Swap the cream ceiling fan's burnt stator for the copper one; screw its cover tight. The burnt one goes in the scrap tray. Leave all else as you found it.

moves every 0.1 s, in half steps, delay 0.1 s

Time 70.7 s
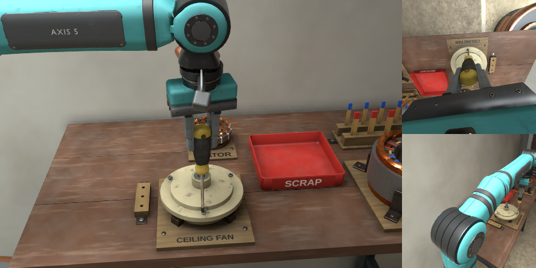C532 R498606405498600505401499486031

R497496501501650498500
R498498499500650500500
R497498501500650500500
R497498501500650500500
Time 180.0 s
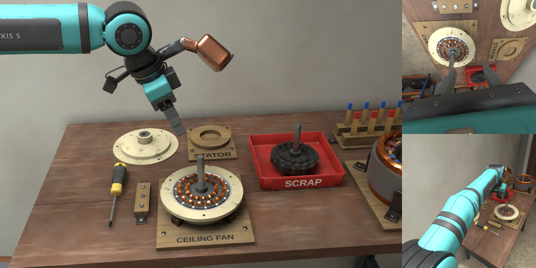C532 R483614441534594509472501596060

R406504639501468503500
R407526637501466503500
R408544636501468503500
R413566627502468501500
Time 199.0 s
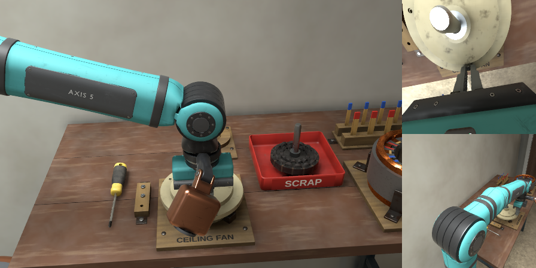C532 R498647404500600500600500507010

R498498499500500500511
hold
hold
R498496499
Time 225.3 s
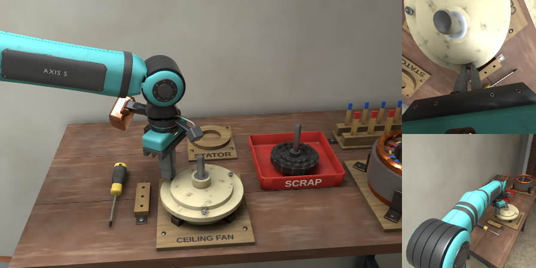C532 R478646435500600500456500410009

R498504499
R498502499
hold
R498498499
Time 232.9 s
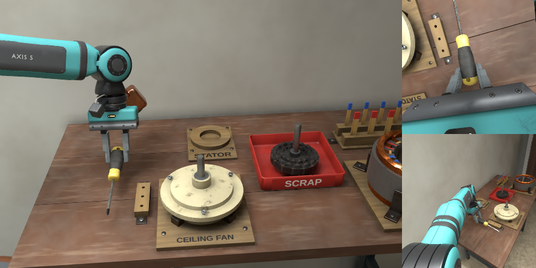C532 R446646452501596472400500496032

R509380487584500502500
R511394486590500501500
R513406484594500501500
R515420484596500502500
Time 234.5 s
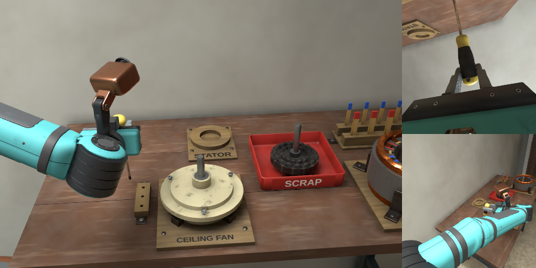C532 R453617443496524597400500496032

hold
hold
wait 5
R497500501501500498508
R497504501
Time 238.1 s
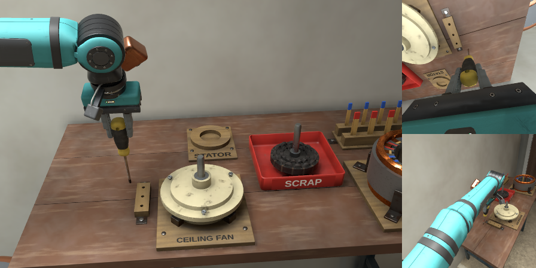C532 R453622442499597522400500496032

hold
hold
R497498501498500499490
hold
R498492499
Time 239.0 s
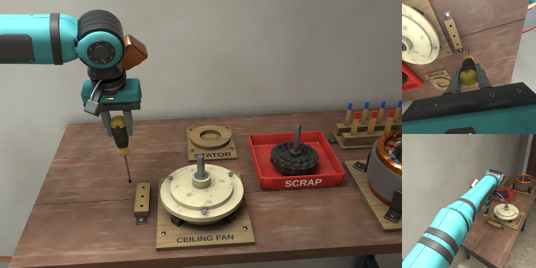C532 R453620441499598521400500496031

R542406465496518502500
R566404452493524503500
R585410443491528503500
R602424435491532503500
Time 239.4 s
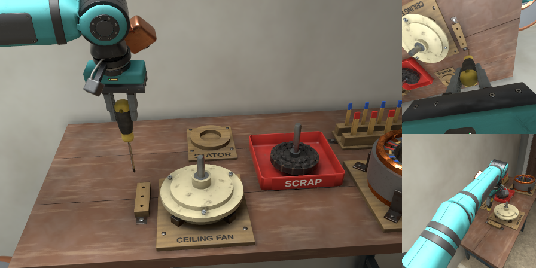C532 R459607437500598519400499504031

R613440428489534502500
R622458421490536501500
R624476418488536500500
R620494420488536500500
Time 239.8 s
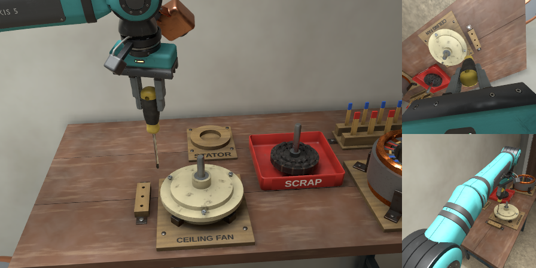C532 R476597426501599514403498522031

R605508430490536501500
R581514445491530499500
R555516462494522498500
R530510479
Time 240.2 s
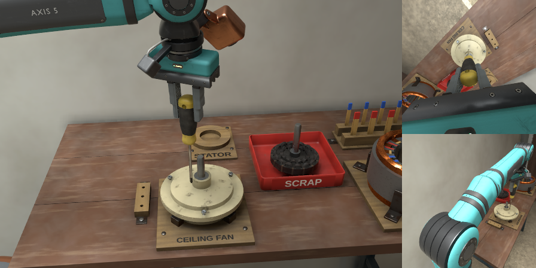C532 R494597415502600508409499541031

R514506490498506499500
hold
hold
hold
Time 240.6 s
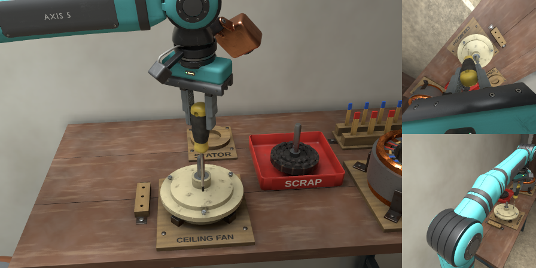C532 R498599412503600507411500546031

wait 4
R497496491498482499500
R497498482497462501500
R499504468497444501500
R499514461500438500500
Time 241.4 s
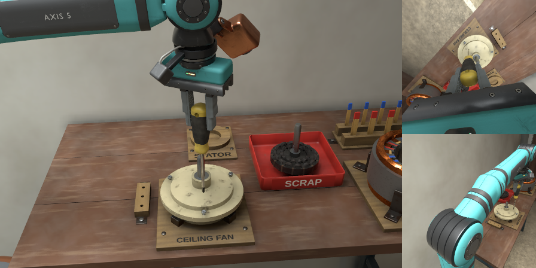C532 R498599411503600506408500539031

R499524464500438500500
R498528473500438500500
R497524486500436500500
R497520493500436500500
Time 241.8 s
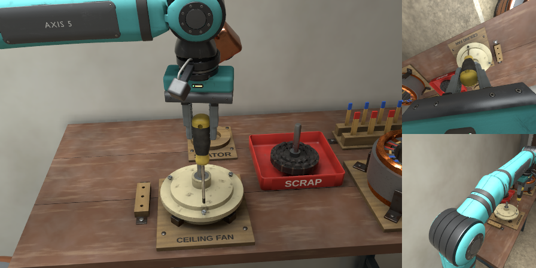C532 R498602406501600507400501507031

R497514498500436500500
R498508499500438500500
R498504499499438502500
R498502499499436502500
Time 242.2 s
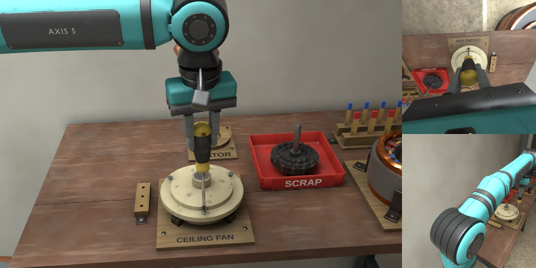C532 R498605405499600506404501472031

R498500499499436502500
R498500499500436500500
R497502498500438500500
R497504498500448500500
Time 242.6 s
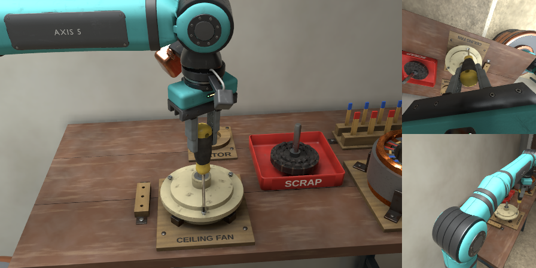C532 R498606405496600505419500441031

R498504499500502500500
R498502499500564500500
R498502499500616500500
R498502499500640500500
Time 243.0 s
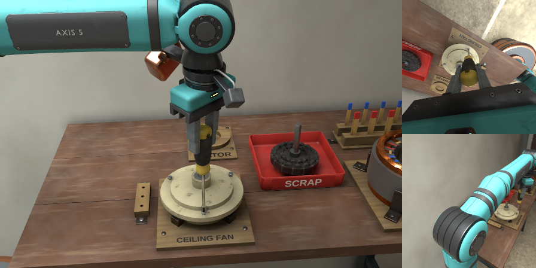C532 R498606405496600505425500434031

R497502501500650500500
R497502501500652500500
R497502501498652499500
R498502499500652500500
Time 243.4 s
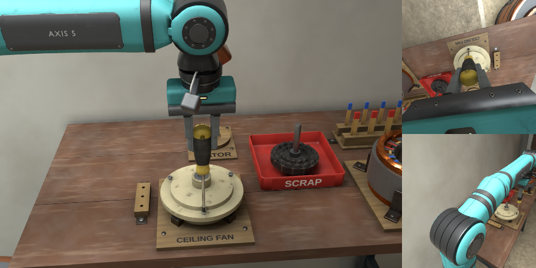C532 R498606405500600506400500504031

R498502499500652500500
R498502499500650500500
R496502500498648499500
R496502500498648499500
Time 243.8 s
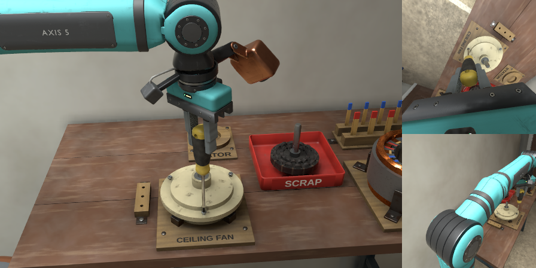C532 R498606405505600504434500575031

R497502501498646499500
R498502499499648502500
R498502499499650502500
R498502499499652502500
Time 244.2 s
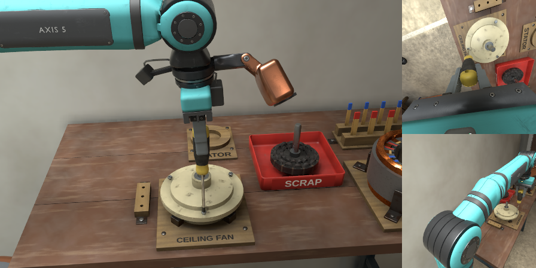C532 R498606405507600499506500600031

R497502501500652500500
R497502501500652500500
R497502501499652502500
R497502501499652502500
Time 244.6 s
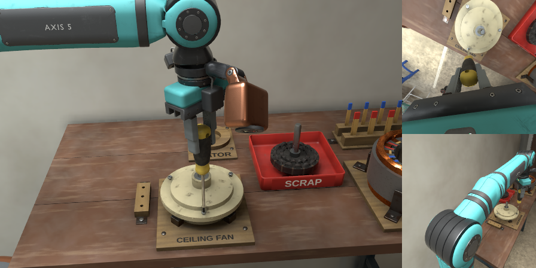C532 R498606405504600495577500564031

R497502501500652500500
R497502501500652500500
R497502501500652500500
R497502501500652500500
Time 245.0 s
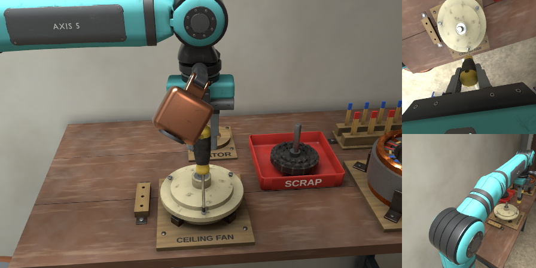C532 R498606405499600494599500488031

R497500501500624500500
R498496499500580500500
R498494499500512500500
R498494499500442500500
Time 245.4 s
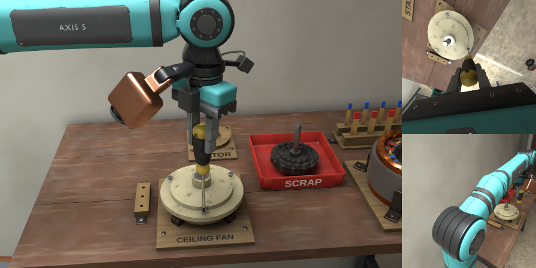C532 R498607405495600495569500427031

R496494500500392500500
R496494500500364500500
R497496501500354500500
R498496499500350500500
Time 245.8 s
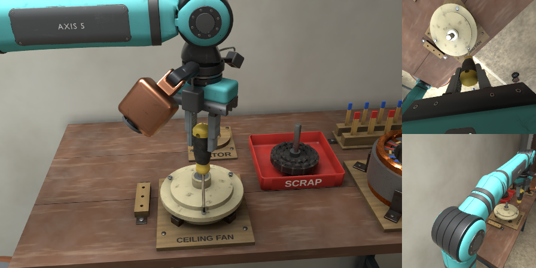C532 R498606405497600494592500461031

R498498499500350500500
R498496499500350500500
R498496499500350500500
R497496501500350500500
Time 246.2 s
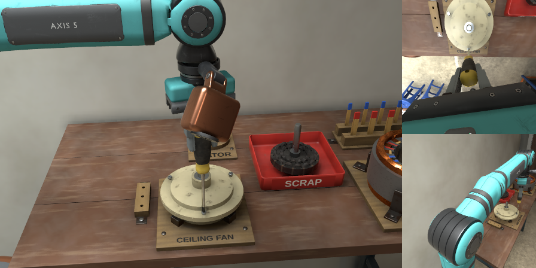C532 R498606405502600494592501540031

R497498501501350498500
R496498500501352498500
R497496498503354499500
R497496498502356501500
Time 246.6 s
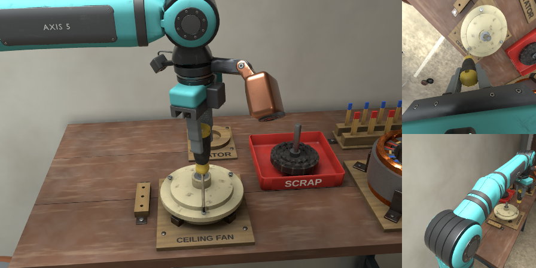C532 R498606406506600497534501594031

R498496499502356501500
R498498499500356500500
R498498499500354500500
R498498499500352500500
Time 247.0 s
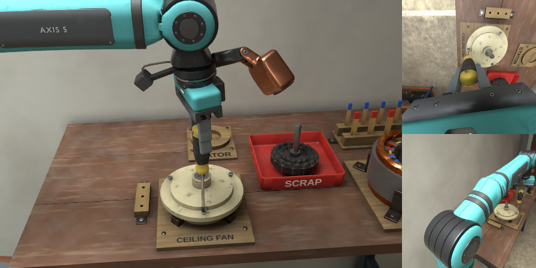C532 R498606405506600502457501590031

R498498499502352501500
R498498499502350501500
R497496498502350501500
R497496498500350500500
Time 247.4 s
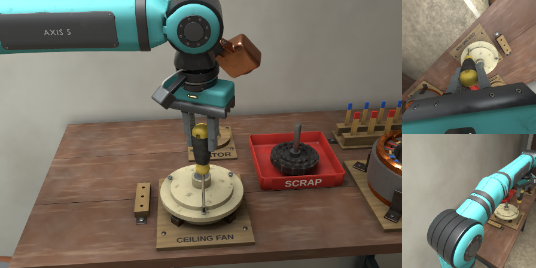C532 R498606405502600506405500532031

R496498500500350500500
R497502501500350500500
R498506499502364501500
R498504499501404503500
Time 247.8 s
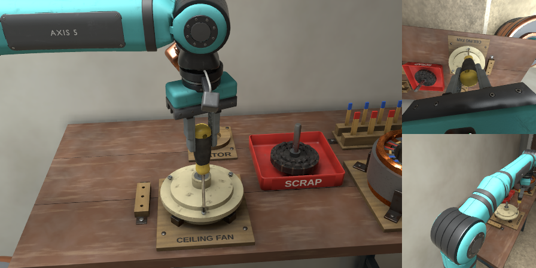C532 R498606405498600506412501453031

R498504499500448500500
hold
hold
hold
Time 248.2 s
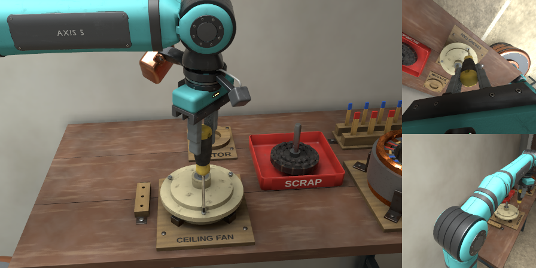C532 R498607405495600504439500421031

R498502499500546500500
R498502499500592500500
R498500499500632500500
R498500499500646500500
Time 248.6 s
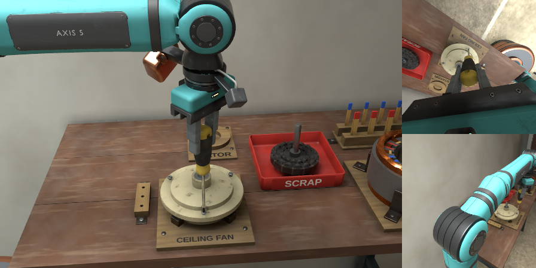C532 R498607405496600505427500432031

R498500499498650499500
R497500501498652499500
R497500501498652499500
R497502498498654499500
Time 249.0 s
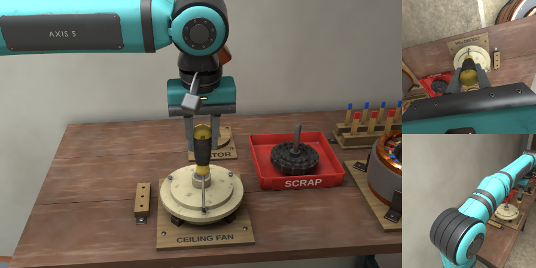C532 R498607405500600506400500504031

R497502498500652500500
R497500498500650500500
R497500498500648500500
R497500501500646500500
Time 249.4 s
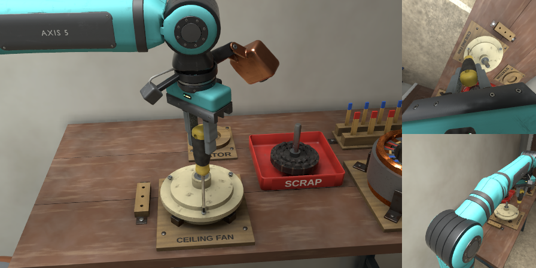C532 R498607405505600504434500575031

R497500501498646499500
R497500501497648501500
R497500501499650502500
R498500499500652500500
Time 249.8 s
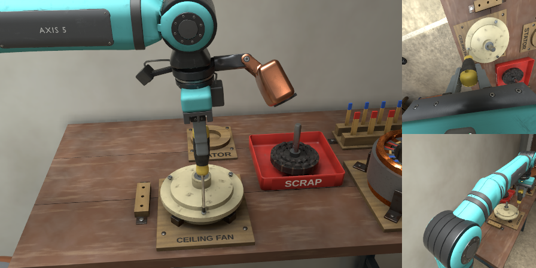C532 R498607405507600499506500600031

R498500499500652500500
R497500501500652500500
R497500501500652500500
R497500501500652500500
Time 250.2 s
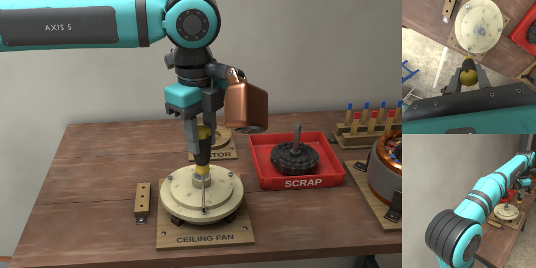C532 R498607405504600495577500564031

R497500501500652500500
R497500501500652500500
R497500501500652500500
R497500501500652500500
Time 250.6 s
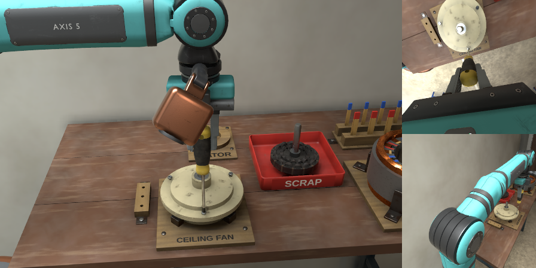C532 R498607405499600494599500488031

R498498499500624500500
R498494499500580500500
R498492499500510500500
R498492499500442500500
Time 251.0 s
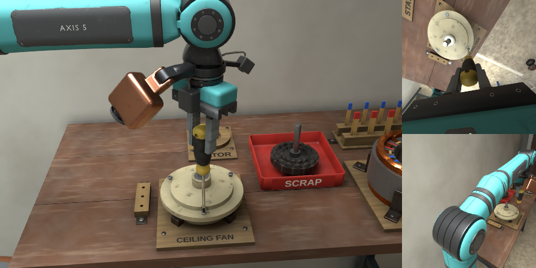C532 R498607405495600496568500427031

R496492500501390498500
R496496500500364500500
R498496499500354500500
R498498499498350499500
